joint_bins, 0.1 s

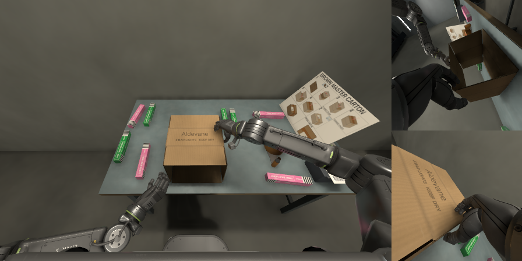R joints 54 50 -75 109 35 -42 39, 535 -113 192, 19 12 -98, 82 53 22, 55, tips 13 6 105, 17 73 106, 4 74 105, -10 74 102, -23 75 92. L joints 5 63 -77 127 -87 -49 51, 343 145 157, 95 9 -31, -18 94 -28, 35, tips 13 -15 105, 18 -63 105, 4 -63 105, -11 -64 102, -23 -66 92. Torso joints 801. Base. Head 0 50. Camera 127 0 707, 64 0 -77, 0 -100 0

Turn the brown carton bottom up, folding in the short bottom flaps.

128 128 128 128 128 128 128 127 128 128 128 128 128 128 128 128 128 128 128 128 128 128 128 129 125 127 123 122 130 120 113 128 128 128 128 128 128 128 128 128 128 128 128 128 128 128 128 128 128 128 128 128
